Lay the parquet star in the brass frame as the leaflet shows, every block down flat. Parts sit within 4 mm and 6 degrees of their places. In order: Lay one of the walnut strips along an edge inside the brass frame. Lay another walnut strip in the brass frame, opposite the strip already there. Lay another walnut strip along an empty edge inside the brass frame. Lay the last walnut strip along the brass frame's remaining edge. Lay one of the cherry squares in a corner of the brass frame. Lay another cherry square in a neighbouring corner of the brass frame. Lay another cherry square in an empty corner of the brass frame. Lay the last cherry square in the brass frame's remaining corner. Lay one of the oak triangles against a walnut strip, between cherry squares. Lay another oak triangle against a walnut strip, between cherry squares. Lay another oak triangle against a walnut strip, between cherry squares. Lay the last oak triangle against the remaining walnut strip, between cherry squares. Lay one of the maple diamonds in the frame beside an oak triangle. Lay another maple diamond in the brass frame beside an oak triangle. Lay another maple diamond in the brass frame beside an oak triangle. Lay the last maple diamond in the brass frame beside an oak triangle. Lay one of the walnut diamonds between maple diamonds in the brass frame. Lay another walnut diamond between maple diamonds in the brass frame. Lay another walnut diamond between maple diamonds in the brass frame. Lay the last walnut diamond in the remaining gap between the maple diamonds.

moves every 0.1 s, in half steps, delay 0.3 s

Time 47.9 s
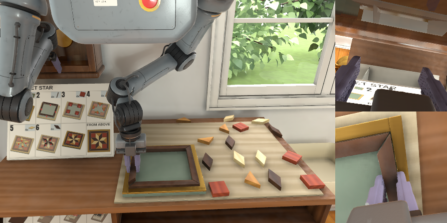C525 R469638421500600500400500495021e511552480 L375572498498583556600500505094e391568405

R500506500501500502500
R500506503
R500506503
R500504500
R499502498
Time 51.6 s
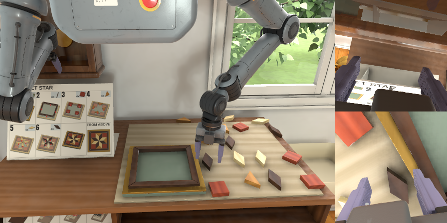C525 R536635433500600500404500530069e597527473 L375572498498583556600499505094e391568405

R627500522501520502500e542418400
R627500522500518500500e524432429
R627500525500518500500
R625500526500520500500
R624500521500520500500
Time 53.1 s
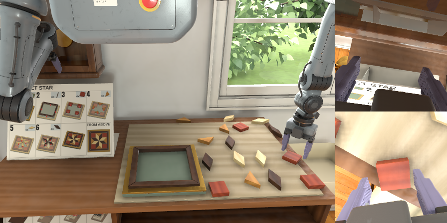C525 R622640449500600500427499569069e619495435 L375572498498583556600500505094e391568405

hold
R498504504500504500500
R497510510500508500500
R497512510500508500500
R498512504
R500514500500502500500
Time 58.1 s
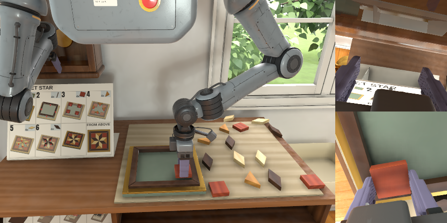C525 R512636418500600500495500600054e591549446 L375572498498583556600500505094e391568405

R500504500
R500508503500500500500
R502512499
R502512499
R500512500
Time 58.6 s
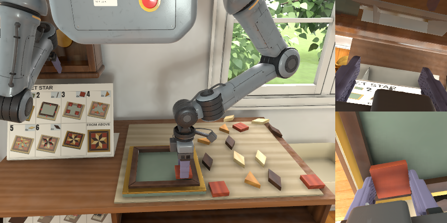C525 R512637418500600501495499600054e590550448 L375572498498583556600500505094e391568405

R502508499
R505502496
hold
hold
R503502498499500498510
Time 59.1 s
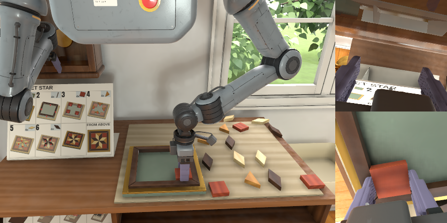C525 R512640418500600500495500600054e590550446 L375572498498583556600500505094e391568405

R503502498499500498506
R504500499
hold
hold
R497500500
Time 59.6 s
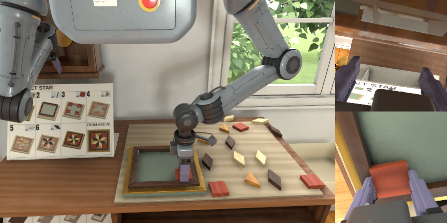C525 R512640417500600500495500600054e591550445 L375571498498583556600500505094e391568405

hold
hold
hold
hold
hold
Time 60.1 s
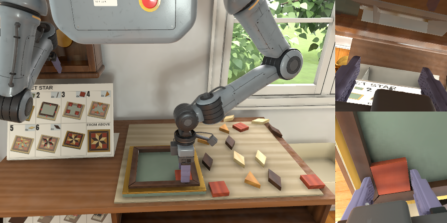C525 R513640417501600500495500600060e591550445 L375572498498583556600500505094e391568405

R500490500
R502482499
R515482494501498502500
R533484487501496502509
R560486477500494500500
R583492464500494500500e522470516
R595504460500494500500e544462469
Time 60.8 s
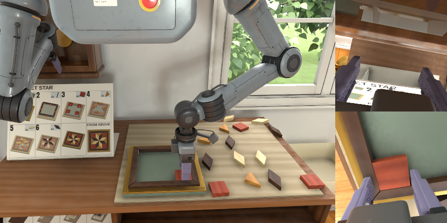C525 R513637417500600500495500600060e591549449 L375572498498583556600500505094e391568405

R593516460500492500500e557456439
R571522471502494499500e545464446
R545522483502496499500e525478463
R520516493e511490482
hold
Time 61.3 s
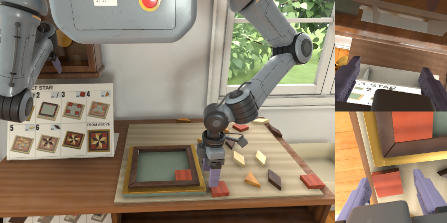C525 R536637408500600500488500599069e600539447 L375572498498583556600500505094e391568405

hold
hold
R497504502
R494510505498502501500e501500494
R493512508e503498488
R498512504e502500489
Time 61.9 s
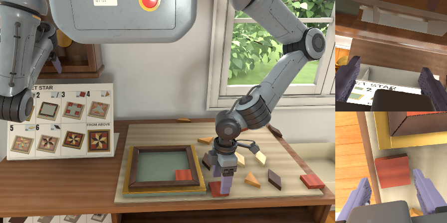C525 R542640405500600500486500599069e604536442 L375572498498583556600500505094e391568405

R500516500e497504490
R500518500e497506490
R498512501e499504488
R500506500e502500489
Re500498493
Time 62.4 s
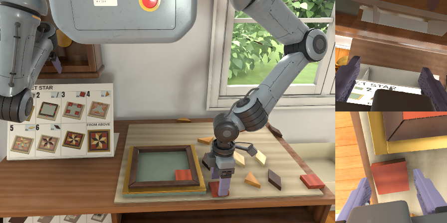C525 R541643406500600500487500599069e604537440 L375572498498583556600500505094e391568405

hold
hold
R500500500500500500477
hold
hold
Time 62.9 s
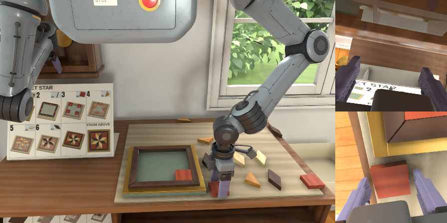C525 R541645406500600500487500599069e604537438 L375572498498583556600500505094e391568405

hold
hold
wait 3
R500466500e515482484
R497436500e522470476
R488448501
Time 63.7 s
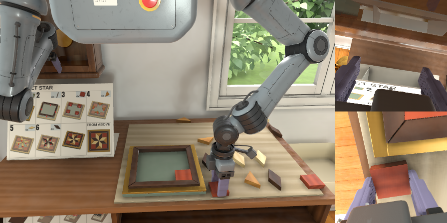C525 R541645406500600500487500599054e604537438 L375572498498583556600500505094e391568405

R472472506502502499500
R446486511
R426492511500502500500
R408496514500504500500
R393498518500504500500
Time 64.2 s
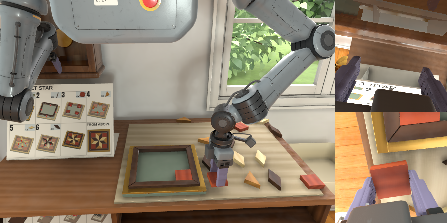C525 R538635407500600500488500599054e606534435 L375572498498583556600500505094e391568405

R386500519500504500500e404586522
R389500519500504500500e397578533
R390500521500504500500e397564530
R392500517500504500500e405550514
R404502515500504500500
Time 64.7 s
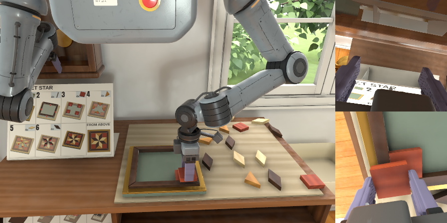C525 R512634411500600500491500600054e587554437 L375572498498583556600500505094e391568405

R418504512
R443504508
R465504507500502500500
R484508505
R496510501
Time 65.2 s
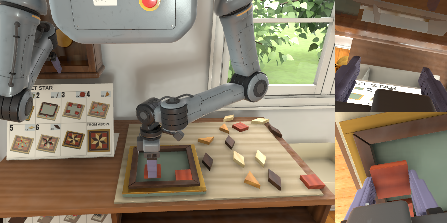C525 R484634416500600500495500600054e563567439 L375572498498583556600500505094e391568405

R502506499
hold
hold
hold
R499504498500498500500
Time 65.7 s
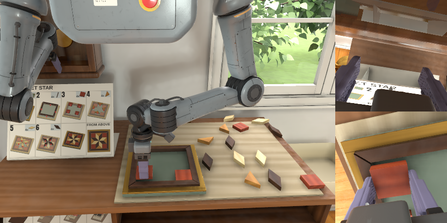C525 R479636416500600500495500600054e560569435 L375572498498583556600500505094e391568405

R499508498500496500500
R499510498
R500512500
R500512500
R500512500
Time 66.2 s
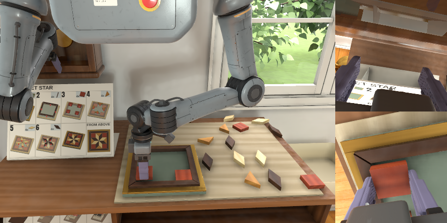C525 R479637416500600500494500600054e560569434 L375572498498583556600500505094e391568405

R499508498501500502500
R498502497
R498500497
hold
R499500498
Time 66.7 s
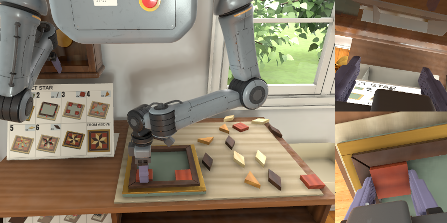C525 R479640416500600500494500600054e561569429 L375572498498583556600500505094e391568405

hold
hold
hold
R499500498500500500510
R499500498500500500506
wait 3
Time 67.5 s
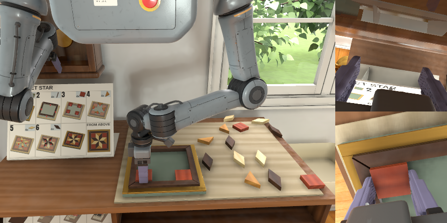C525 R479640416500600501494499600054e560569430 L375572498498583556600500505094e391568405

R501500502
hold
hold
hold
hold
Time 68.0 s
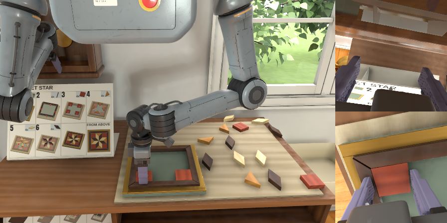C525 R478640416500600500494500600060e560569430 L375572498498583556600500505094e391568405

R500492500
R503482500
R516480501
R533484500500500500509
R562488499
R586490498
R607494499499498498500
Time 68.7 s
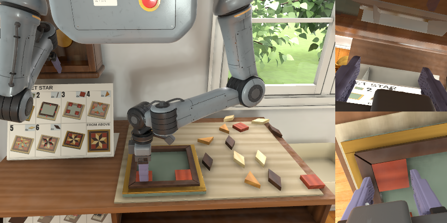C525 R480637416499600501494499600060e561568435 L375571498498583556600500505094e391568405

R622498498e621432451
R628500496e628410438
R630502497e621392458
R630502502e604386484
R628500501501498502500e586386500
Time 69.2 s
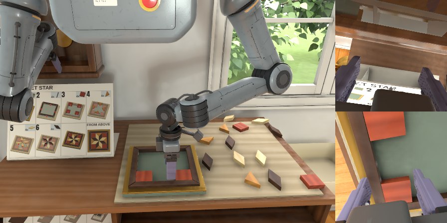C525 R505635416500600500493500600069e584557433 L375571498498583556600500505094e391568405

R626500497e568390511
R628500496
R628500501
R630500499
R629500498500498500500
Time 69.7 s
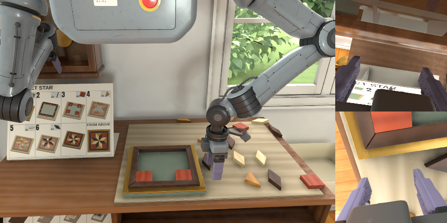C525 R541635415500600500492500600069e611527429 L375572498498583556600500505094e391568405

R628500496
R627500499
R628500501
R627500499
R624502499
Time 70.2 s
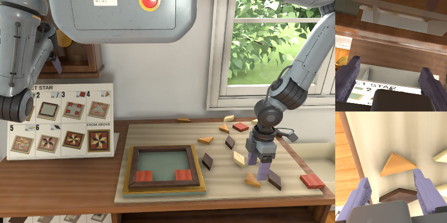C525 R577635414500600500491500600069e619502431 L375572498498583556600500505094e391568405

R613510497
R596518498500498500500
R566524498
R540522500
R518514501
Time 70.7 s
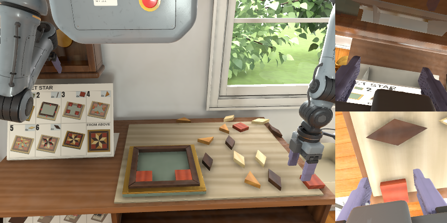C525 R611636414500600500491500600069e620493432 L375572498498583556600500505094e391568405

R506504501499500498500
hold
hold
R502504503500502500500
R506510505502504499500
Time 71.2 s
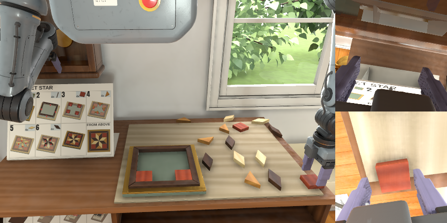C525 R621640414500600500491500600069e620497432 L375572498498583556600500505094e391568405

R505512506
R502514503
R501516502
R500516500
R500512500
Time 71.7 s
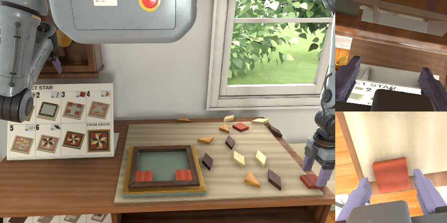C525 R623642415500600501492500600069e619498432 L375572498498583556600500505094e391568405

hold
hold
R500500500500500500477
hold
hold
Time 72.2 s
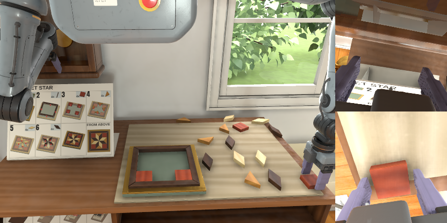C525 R623645415500600501492499600069e619502431 L375572498498583556600500505094e391568405

hold
hold
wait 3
R500480500500500500490
R498458501
R489456506
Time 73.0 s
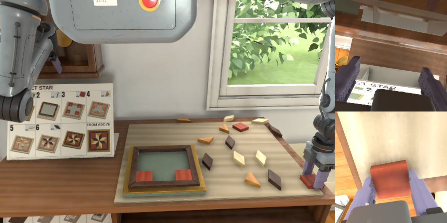C525 R623645415500600501492499600054e619502431 L375572498498583556600500505094e391568405

R472464509
R446474515
R425480524
R406490531500502500500
R394496535
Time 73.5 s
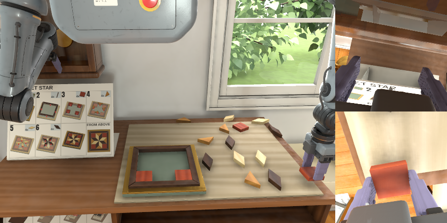C525 R620636416500600501492499600054e620493432 L375572498498583556600500505094e391568405

R387500536
R387500536
R388500535
R389500536
R389500536498502501500
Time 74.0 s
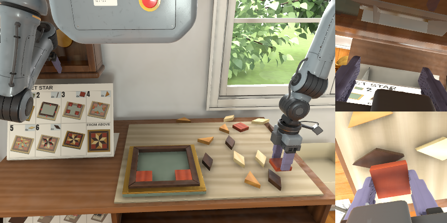C525 R593634425501600501493499600054e620493433 L375572498498583556600500505094e391568405

R387500536
R388500537e480574520
R388500535e473582528
R389500536
R388500535
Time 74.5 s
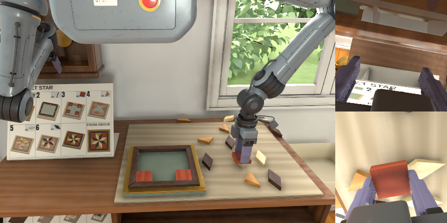C525 R562634435500600500494500600054e618507434 L375572498498583556600500505094e391568405

R388500537500502500500
R391502535
R403504531
R418506524
R442506516
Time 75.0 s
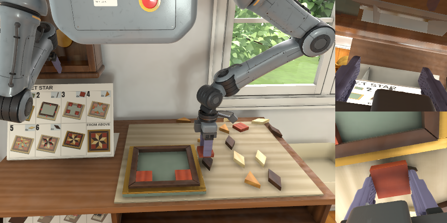C525 R531634445500600500495500600054e606532442 L375572498498583556600500505094e391568405

R463506511
R484508505
R497508502
R502506499
R502502499
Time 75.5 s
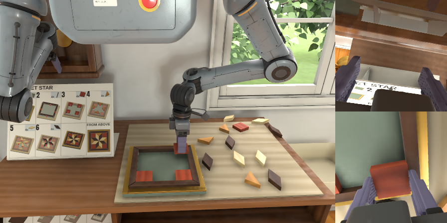C525 R512635451500600500495500600054e588552446 L375571498497583556600500505094e391568405

hold
hold
R499502498
R498506497499500498500
R498508497
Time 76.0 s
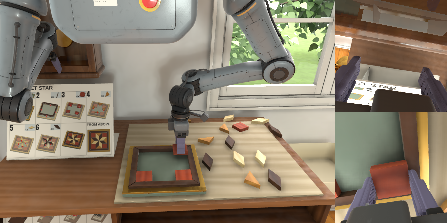C525 R511636451500600500495500600054e588553447 L375572498498583556600500505094e391568405

R500512500
R500512500
R500510500
R501506502
R504504505
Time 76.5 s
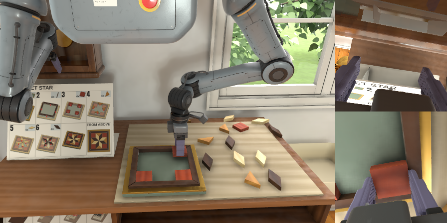C525 R510639451501600500495500600054e587553447 L375572498498583556600500505094e391568405

hold
hold
R501500502502500499510
R501500502502500499506
hold
hold
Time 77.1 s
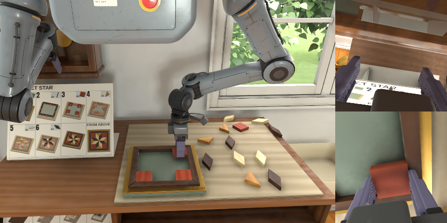C525 R511640451501600500495500600054e587553447 L375572498498583556600500505094e391568405

hold
hold
hold
hold
R500490500
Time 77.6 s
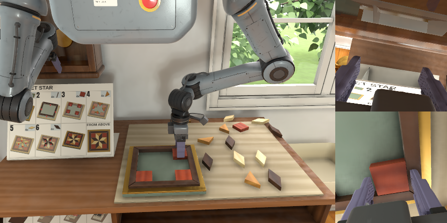C525 R511640451501600500495500600060e587553447 L375572498498583556600500505094e391568405

R503482500
R512482509500498500500
R524484519500496500509
R548486537500492500500
R566490550498488501500
R585494566500486500500
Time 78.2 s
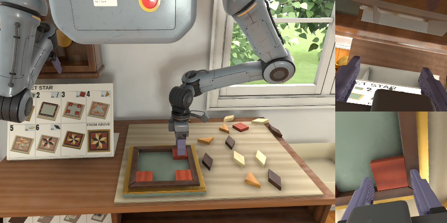C525 R512637452501600500494500600060e588552447 L375572498498583556600500505094e391568405

R596498573500486500500
R600500575500484500500e550428510
R599500578500484500500
R599500578500484500500
R600500575501484502500
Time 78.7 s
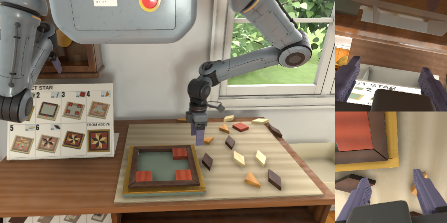C525 R531635467501600500483500599069e601538450 L375572498498583556600500505094e391568405

R600500575501484502500
R601500577500484500500
R598500576500484500500
R597502575500484500500
R588510566500486500500
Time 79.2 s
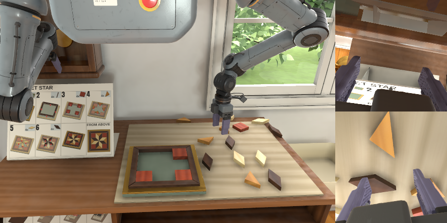C525 R559635488500600500468500595069e609523451 L375572498498583556600500505094e391568405

R572518556500488500500
R550522540500492500500
R532522526502494499500
R515514514
hold
